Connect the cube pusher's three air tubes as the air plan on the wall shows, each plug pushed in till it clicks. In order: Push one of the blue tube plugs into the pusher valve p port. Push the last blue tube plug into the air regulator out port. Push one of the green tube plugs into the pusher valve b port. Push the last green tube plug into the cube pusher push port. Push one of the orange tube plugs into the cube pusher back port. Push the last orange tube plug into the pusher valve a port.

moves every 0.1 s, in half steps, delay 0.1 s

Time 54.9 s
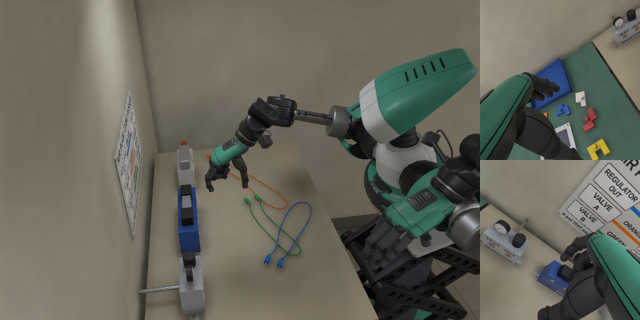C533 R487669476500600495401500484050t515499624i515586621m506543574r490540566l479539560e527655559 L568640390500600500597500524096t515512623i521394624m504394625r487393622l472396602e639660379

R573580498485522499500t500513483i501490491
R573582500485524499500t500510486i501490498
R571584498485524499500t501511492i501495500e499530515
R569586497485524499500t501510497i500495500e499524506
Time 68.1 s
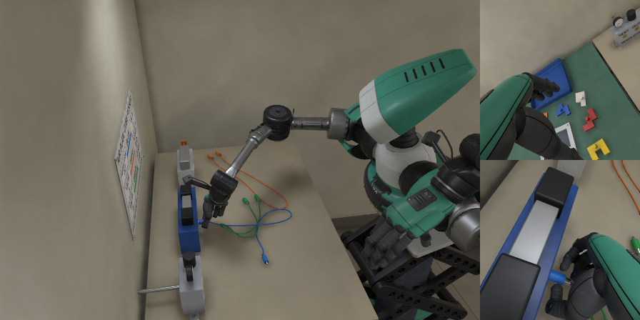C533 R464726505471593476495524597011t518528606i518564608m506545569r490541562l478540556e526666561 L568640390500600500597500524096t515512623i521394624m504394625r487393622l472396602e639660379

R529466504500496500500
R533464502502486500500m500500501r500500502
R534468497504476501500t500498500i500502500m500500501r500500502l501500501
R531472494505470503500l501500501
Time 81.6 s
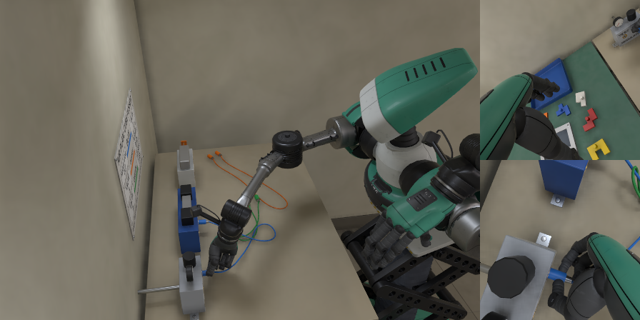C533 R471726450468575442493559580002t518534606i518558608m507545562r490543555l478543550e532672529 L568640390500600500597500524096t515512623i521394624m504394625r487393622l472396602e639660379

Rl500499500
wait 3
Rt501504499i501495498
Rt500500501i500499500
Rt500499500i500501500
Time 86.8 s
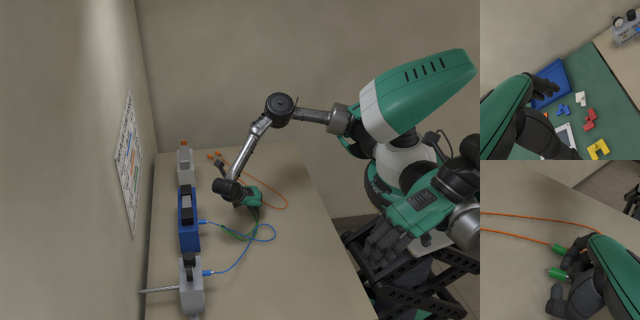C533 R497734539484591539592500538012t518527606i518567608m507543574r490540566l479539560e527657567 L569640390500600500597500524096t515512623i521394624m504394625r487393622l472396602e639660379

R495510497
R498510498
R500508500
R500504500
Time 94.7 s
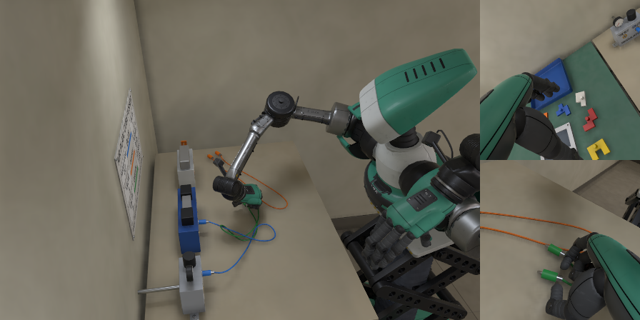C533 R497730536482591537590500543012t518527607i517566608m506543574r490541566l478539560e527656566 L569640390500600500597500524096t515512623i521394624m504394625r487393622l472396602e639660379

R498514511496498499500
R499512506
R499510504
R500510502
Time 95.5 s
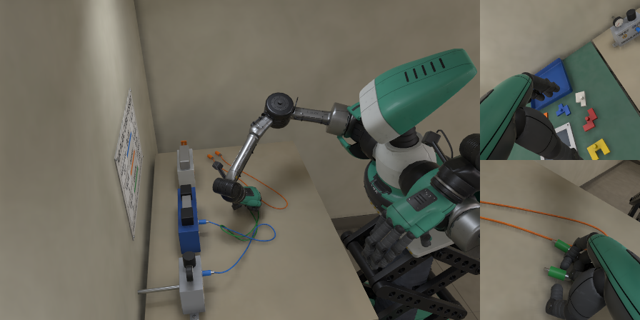C533 R496736538483593534590500544012t518527607i517566608m506543574r490541566l478539560e527658568 L569640390500600500597500524096t515512623i521394624m504394625r487393622l472396602e639660379

R502504500
hold
hold
Rt499503500i500497500
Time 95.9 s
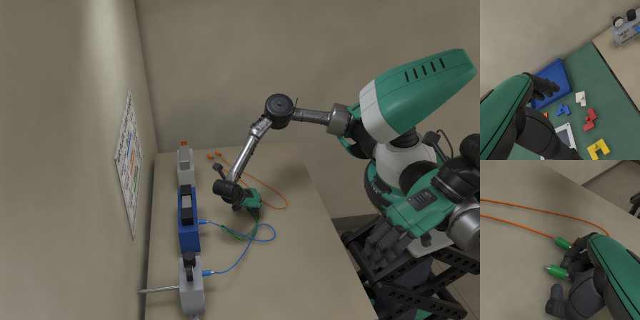C533 R497736538483593534590500544012t518527607i517566608m506543574r490541566l478539560e527659568 L569640390500600500597500524096t515512623i521394624m504394625r487393622l472396602e639660379

Rt500505500i501495500
hold
Ri501495500
Ri500495500
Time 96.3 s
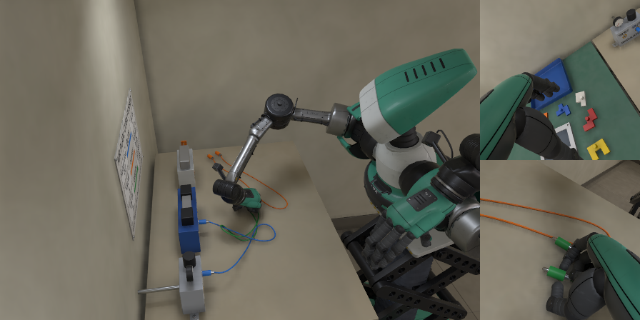C533 R497737538483593534590500544007t518531606i518562608m506543574r490541566l478539560e527659568 L569641390500600500597500524096t515512623i521394624m504394625r487393622l472396602e639660379

Rt499502500i500495500
Rt500498500i500499500
Rt500502498i501497498m500500499r500500499l501500499
Rt500506496i501494496m500500497r500500497l501500497
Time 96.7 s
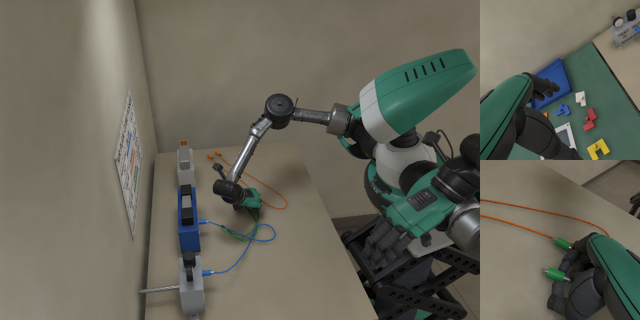C533 R497736538483593534590500544004t518532607i518559608m506543574r490541566l478539560e527659568 L569640390500600500597500524096t515512623i521394624m504394625r487393622l472396602e639660379

Rt500509496i501492496
R500494500t500504498i500496498m500500497r500500497
R500486500t500502500m500500497r500500497l501500497
R500476500500494502500i501496499m500500497
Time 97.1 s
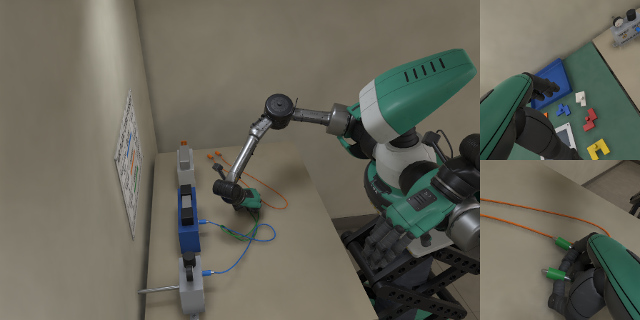C533 R497736538483593534590500544002t518534605i518558607m507543571r490540563l479539557e527659568 L568640390500600500597500524096t515512623i521394624m504394625r487393622l472396602e639660379

R500470500498488502500m500500497r500500497
R498466502498478502500m500500497r500501497l500500498
R498464502497468505500
R496464501495464507500m500500497r500501498l500501498
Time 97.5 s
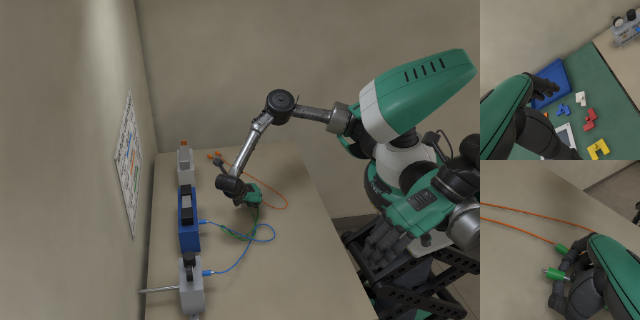C533 R496731538479593531585502552003t518533606i519559608m507543568r490540560l479539554e528655570 L568640390500600500597500524096t515512623i521394624m504394625r487393622l472396602e639660379

R492464500495464505500
R483470497497462505500e513468514
R477476496497462505500m500501499r500501499l500501499
R471482496495462505500
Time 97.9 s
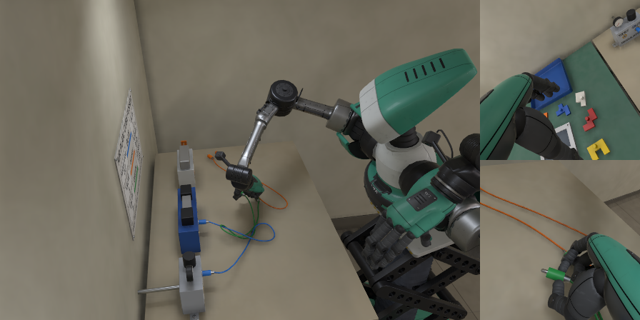C533 R494723537468592521568507573003t518533606i519559608m507543565r490541558l479540552e530648574 L569640390500600500597500524096t515512623i521394624m504394625r487393622l472396602e639660379

R467488496493464505500
R467494496495464503500
R465496497495462503500
R465500497493462504500
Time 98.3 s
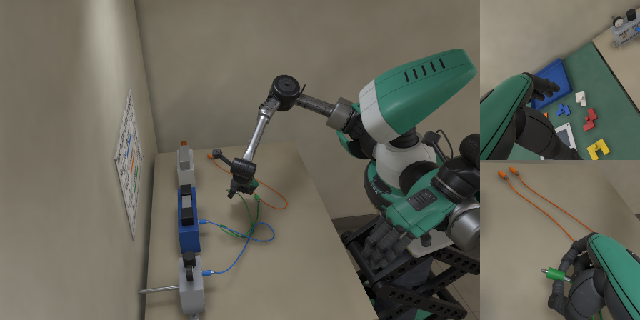C533 R487721536461592507545512588003t518533606i519559608m507544564r490542557l479541552e532646576 L569640390500600500597500524096t515512623i521394624m504394625r487393622l472396602e639660379

R465502497493462504500t501503498i501495497m500501499r499501499l500501500
R465506497493462504500
R467508496492462502500t501504498i501494497
R467508496492464502500t500505498i501493497
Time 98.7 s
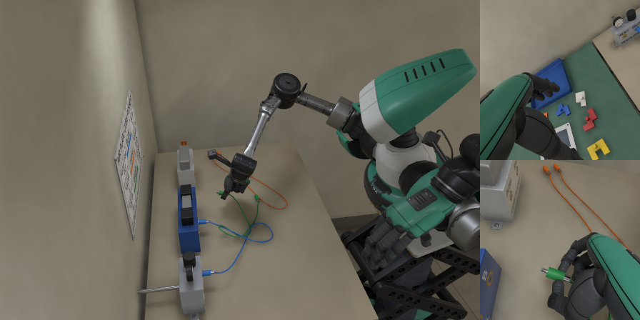C533 R479721534460591491518518597003t518533606i519559608m507545563r490543557l478542551e533646581 L569640390500600500597500524096t515512623i521394624m504394625r487393622l472396602e639660379

R469510498494466501500t500506497i501492496
R473512499494472501500t500507497e507500517
R479512498494478501500t500508496i501491495l500500499
R481510498496486501500
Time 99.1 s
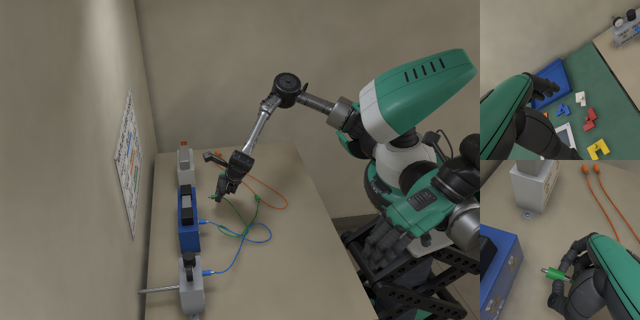C533 R472724533464590477494522597003t518533606i519558608m507545563r490543556l478542551e534647585 L568640390500600500597500524096t515512623i521394624m504394625r487393622l472396602e639660379

R485512499498492500500t500506497i501492496
R490506500t501503499i501495498m500500499
Rt501502499i501496498
R500498500t500502499m500499500l501500501
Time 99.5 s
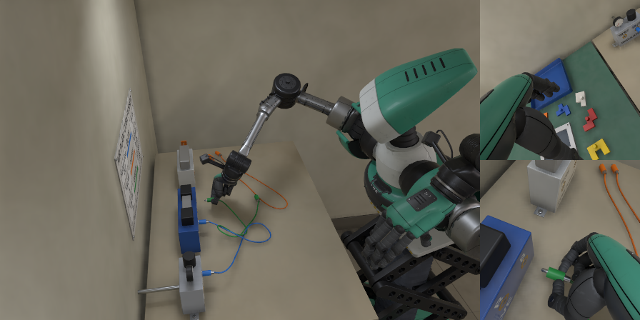C533 R469726532465590473487524596003t518534606i518558608m507545563r490543556l478542551e534648586 L568641390500600500597500524096t515512623i521394624m504394625r487393622l472396602e639660379

Rm500500501
hold
hold
hold
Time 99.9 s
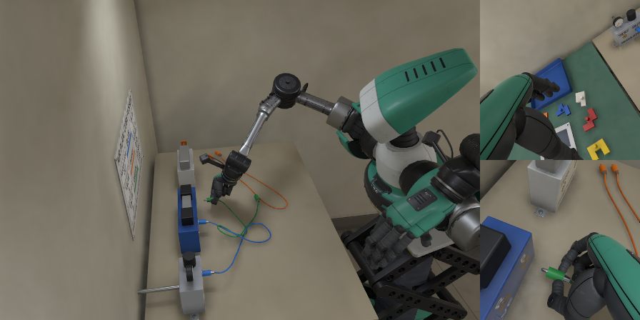C533 R469726532465590473487524596003t518533606i519558608m507545563r490543556l478542551e534648586 L569640390500600500597500524096t515512623i521394624m504394625r487393622l472396602e639660379

hold
R489500498
R479500498500498500500
R477500498
R482500500
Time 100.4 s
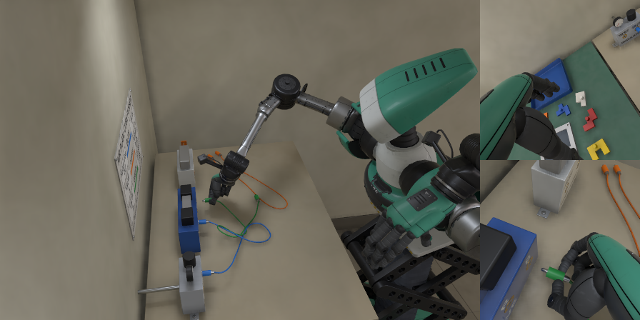C533 R467726532465590472486524596003t518533606i519558608m507545563r490543556l478542551e534649584 L569640390500600500597500524096t515512623i521394624m504394625r487393622l472396602e639660379

R487500498
R490498500
R490498500
R492498500
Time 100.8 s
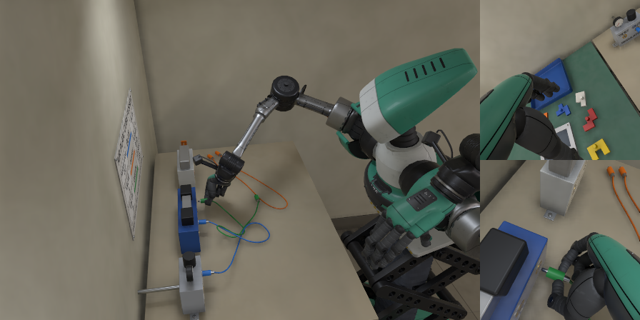C533 R464726532465590472486524596003t518533606i519558608m507545563r490543556l478542551e533649583 L568640390500600500597500524096t515512623i521394624m504394625r487393622l472396602e639660379

R494500499
R494498499
hold
Rt501503499i501494497
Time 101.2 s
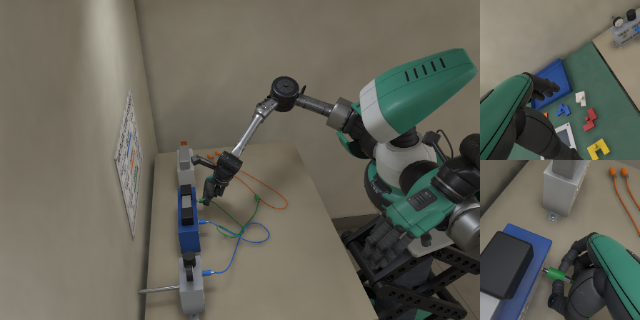C533 R462726532465590472486524596003t518533606i519559608m507545563r490543556l478542551e532650582 L569640390500600500597500524096t515512623i521394624m504394625r487393622l472396602e639660379

Rt501504498i501493496
R498500500t500505498i501492496m500500499
Rt501508496i502490494
Rt501514493i503485491m500499500
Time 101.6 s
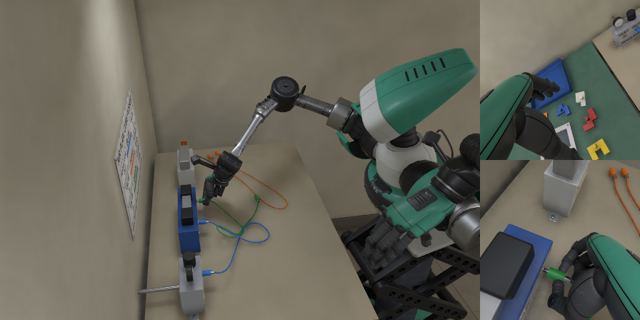C533 R462726531465590472486524596003t518533606i518558608m507545563r490543556l478542551e532650582 L569640390500600500597500524096t515512623i521394624m504394625r487393622l472396602e639660379

Rt502518490i504482488m500500501
R496500499
R491498498t503519490i504482488m500501500
R489498498t503519490m500500499
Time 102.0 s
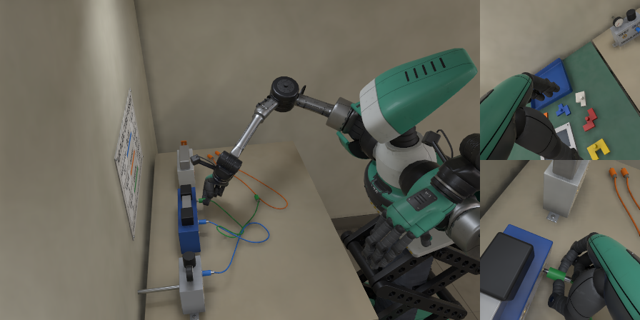C533 R462726532465590472486524596002t518534606i519557607m507545564r490543556l478542551e532650582 L569640390500600500597500524096t515512623i521394624m504394625r487393622l472396602e639660379

R485498499
R483500497
R483500495
R485500495
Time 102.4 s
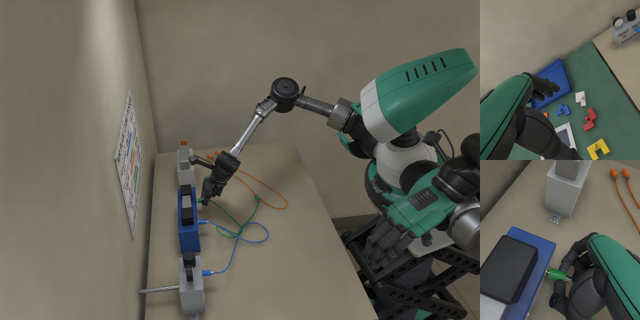C533 R461726532465590473486524596002t516534606i518557607m507545563r490543556l478542551e532650581 L569640390500600500597500524096t515512623i521394624m504394625r487393622l472396602e639660379

hold
hold
R496498499
R500498498
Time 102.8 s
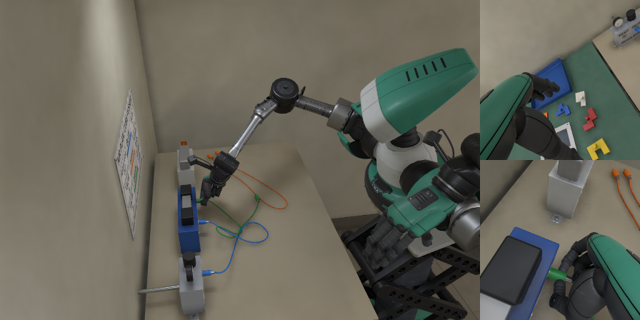C533 R460726531465590473486524596002t517534606i518557607m507545563r490543556l478542551e532650581 L569640390500600500597500524096t515512623i521394624m504394625r487393622l472396602e639660379

R502498500
R506498499
hold
Rt503517491i504483490r500500499l500500499
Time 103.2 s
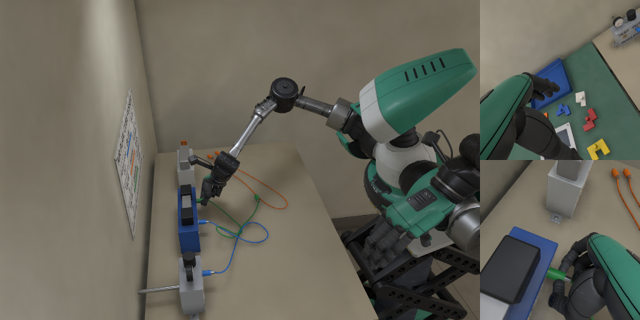C533 R460726531465590472486524596002t518534606i519557607m507545563r490543556l478542551e532650581 L568640390500600500597500524096t515512623i521394624m504394625r487393622l472396602e639660379

Rt503518490i504483489
Rt502519489i504482488
Rt501515492i503486491
Rt500505498i501495498
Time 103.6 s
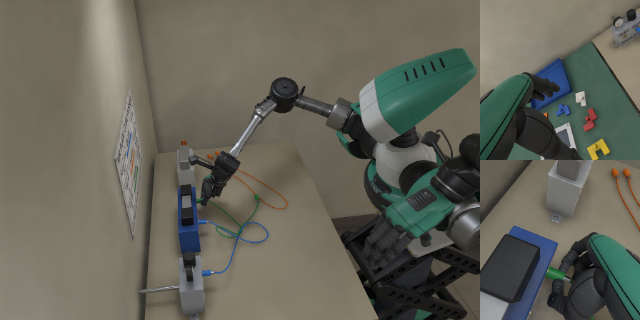C533 R461726531465590472486524596002t519534606i519557607m507545563r490543556l478542550e532650581 L568640390500600500597500524096t515512623i521394624m504394625r487393622l472396602e639660379

Rt500499500i500500501
Rt500499500i500501500
Rt500498499i500501499
Rt500498500i500502499
Rt500496501i500503499
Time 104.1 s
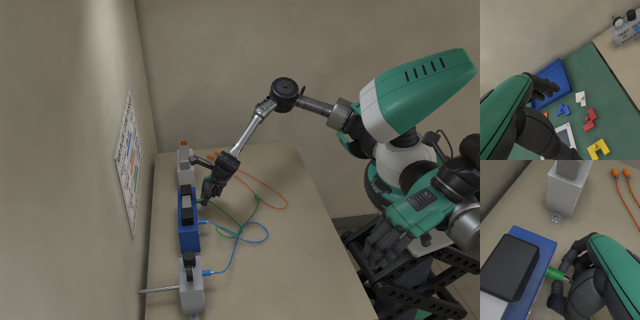C533 R461726531465590472486524596005t519532606i518560608m507545563r490543556l478542550e532650581 L568640390500600500597500524096t515512623i521394624m504394625r487393622l472396602e639660379

Rt499497500i499503499
Rt499499500i499503500m500499502r500499502l500499501
Rt499501499m500499506r500497503l500499503
R502498502r500498506l501498506
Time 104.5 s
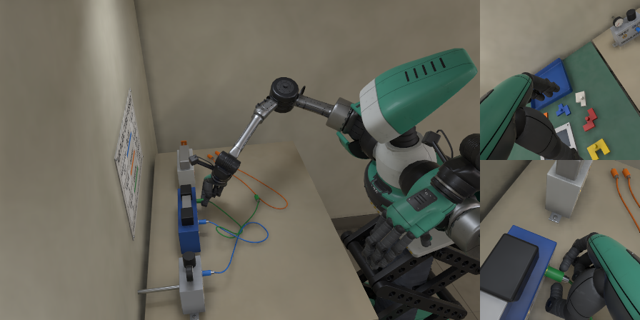C533 R461726531465590472486524596010t518529607i518563607m507544564r490542557l478541551e532650581 L569640390500600500597500524096t515512623i521394624m504394625r487393622l472396602e639660379

R511486506m500500506r500499504l501499504
R520472510500502500500m500500506r500500503
R531464510502510500500r500501504l500500502
R536464509504518499500t500497500i500503500
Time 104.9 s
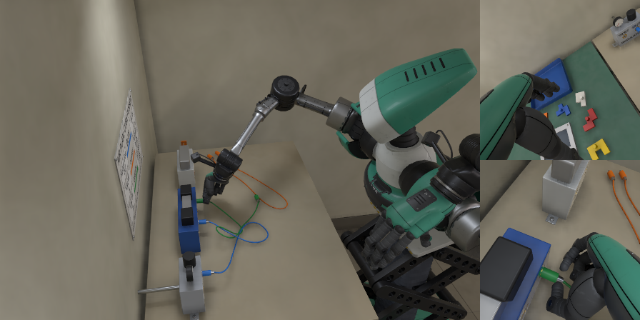C533 R463723532465590473487524596009t518530606i518564608m507544571r490540561l478540555e533649584 L568641390500600500597500524096t515512623i521394624m504394625r487393622l472396602e639660379

R540468508506528501500m500500502r500500502
R542472508506534501500r500500502l500500502
R544476506506538499500
R545480503508538498500r500499501e497482476
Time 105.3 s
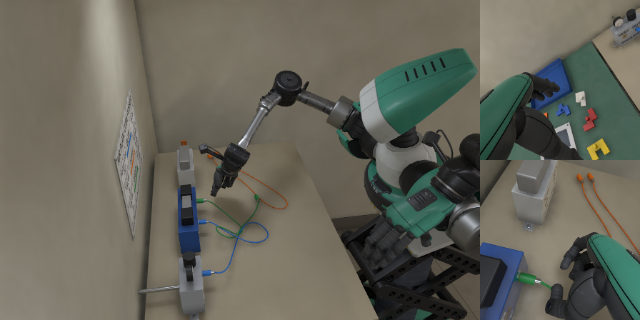C533 R471716535460590482504521598013t518527606i518567608m507544574r490541565l478540557e535645584 L569641390500600500597500524096t515512623i521394624m504394625r487393622l472396602e639660379

R545484501508536498500l501500501
R547486501507536496500
R549490502505538497500
R549492502505538497500l500499501
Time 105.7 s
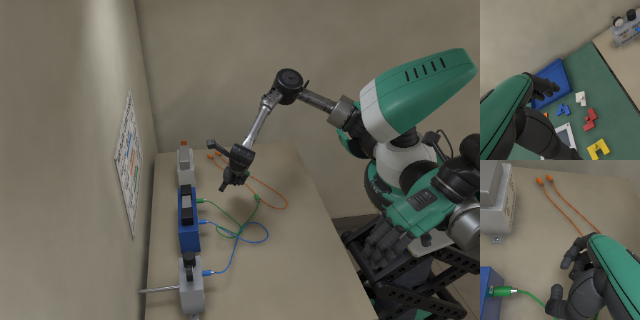C533 R481713536458591498530516594013t518527606i518567608m507544574r490540566l479540559e535642580 L569640390500600500597500524096t515512623i521394624m504394625r487393622l472396602e639660379

R549494500507538496500
R549498499507538495500
R547502501505538495500
R547506503505536495500
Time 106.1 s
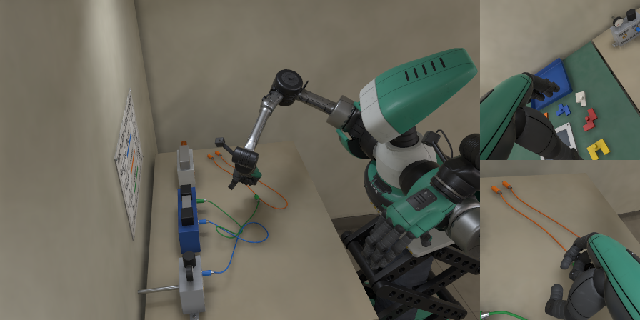C533 R492711537462591513555511582013t518527606i518567608m507544574r490540566l478539560e534642578 L569640390500600500597500524096t515512623i521394624m504394625r487393622l472396602e639660379

R546512505505536495500
R542520506505538495500
R534530508505538495500
R528536507503536495500e493516495
